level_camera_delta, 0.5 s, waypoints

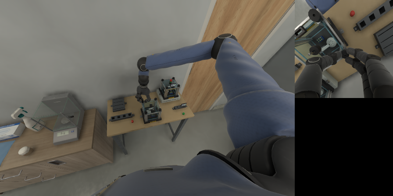R -41 685 576, -5 100 3, -91 -6 42, 11, tips 0 -17 175, 15 17 177, -15 15 176. Base. Head -14 48. Camera 848, 0 75 66, 100 0 0

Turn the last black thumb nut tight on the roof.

R500500498500531500489t500522490i500482492m500483493 E500500
